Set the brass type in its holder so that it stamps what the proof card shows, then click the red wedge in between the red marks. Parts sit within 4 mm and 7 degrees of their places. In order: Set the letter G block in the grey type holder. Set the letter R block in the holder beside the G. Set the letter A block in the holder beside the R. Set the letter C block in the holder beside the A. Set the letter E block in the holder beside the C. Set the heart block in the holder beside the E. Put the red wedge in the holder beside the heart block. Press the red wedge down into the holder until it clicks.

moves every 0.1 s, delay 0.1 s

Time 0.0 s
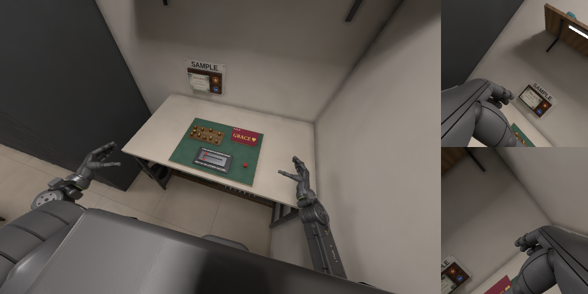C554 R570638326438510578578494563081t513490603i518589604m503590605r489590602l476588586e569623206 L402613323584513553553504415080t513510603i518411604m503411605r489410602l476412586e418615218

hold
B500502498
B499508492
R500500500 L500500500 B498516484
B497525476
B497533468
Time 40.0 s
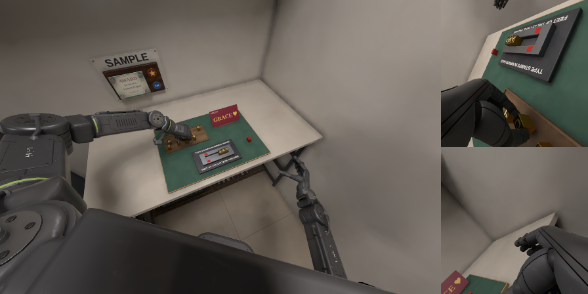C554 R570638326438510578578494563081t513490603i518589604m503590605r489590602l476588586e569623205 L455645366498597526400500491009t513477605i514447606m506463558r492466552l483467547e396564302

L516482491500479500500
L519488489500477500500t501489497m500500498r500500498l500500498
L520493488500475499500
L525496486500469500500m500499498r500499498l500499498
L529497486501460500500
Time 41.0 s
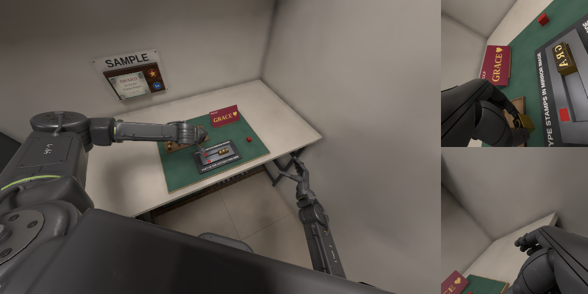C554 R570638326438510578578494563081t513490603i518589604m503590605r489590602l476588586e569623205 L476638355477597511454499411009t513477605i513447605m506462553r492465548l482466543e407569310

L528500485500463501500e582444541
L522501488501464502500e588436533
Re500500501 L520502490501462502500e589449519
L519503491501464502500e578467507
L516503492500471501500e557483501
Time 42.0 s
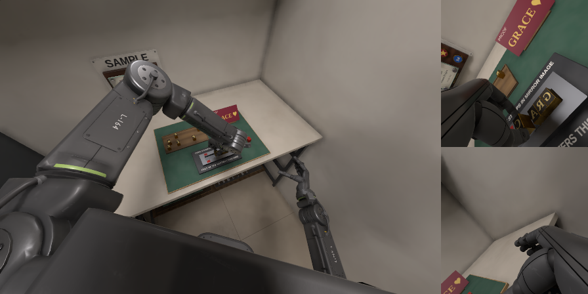C554 R570638326438510578578494563081t513490603i518589604m503590605r489590602l476588586e568623205 L493641345476597490539500408009t513477605i513447605m506462553r491464547l482465543e455549324

hold
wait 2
L498500500
hold
L498500499
hold
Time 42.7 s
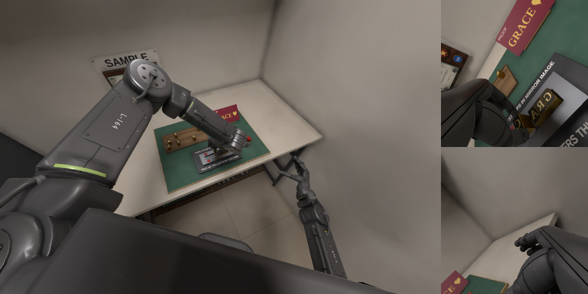C554 R570638326438510578578494563081t513490603i518589604m503590605r489590602l476588586e568623205 L493641346476597490539500408009t513477605i513447605m506462553r491464547l482465543e455549324

L499499499
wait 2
L501500500500499500500
L502501501
L502502501
L501503501500499499500
L500505500
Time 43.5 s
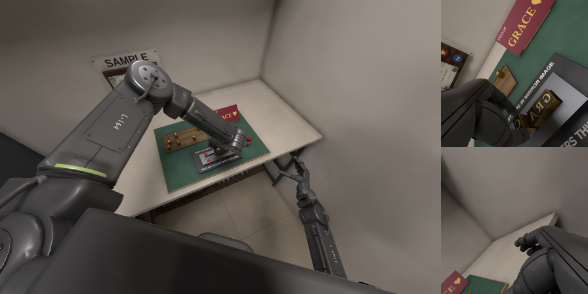C554 R570638326438510578578494563081t513490603i518589604m503590605r489590602l476588586e568623205 L494641346476597490540500408009t513477605i513447605m506462553r491464547l482465543e456549324

L500506500
L500506500
L500505499
L500503499
hold
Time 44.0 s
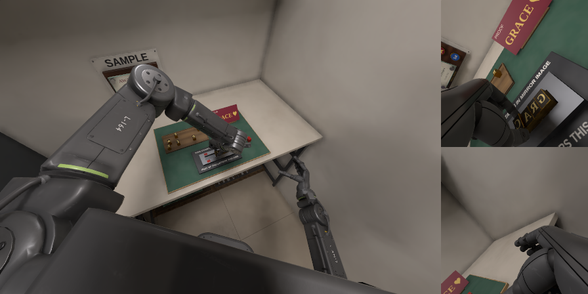C554 R570638326438510578578494563081t513490603i518589604m503590605r489590602l476588586e568623205 L494644346477597489541500409009t513477605i513447605m506462553r491464547l482465543e456551324

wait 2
L500500499t500493498i501507498
Lt500499500i500501500
Lt500501500i500499500
L499498499t500502500i500498500
L499495499t500502500i500498500
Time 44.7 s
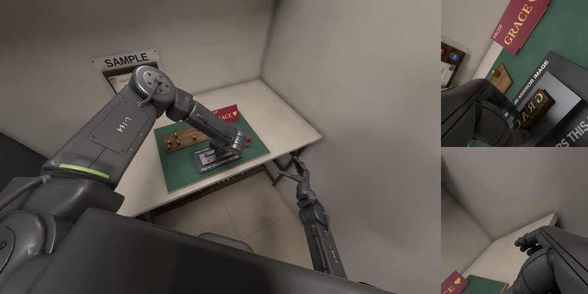C554 R570638326438510578578494563081t513490603i518589604m503590605r489590602l476588586e568623205 L494644346477597490541500409011t513478605i513446606m506462553r491464547l482465543e457552324

L497492500t500503500i500498500
L491488501501500498500t500504500i500494500m500501503r500501502l500501502e496483500
L482486502502500496500t500503500i500495500m500500505r500501505l500501503e489474500
L468487504504500493500t500501500m500500506r500501505l501502503
L455489506505500490500m500500505r500500503l501501504
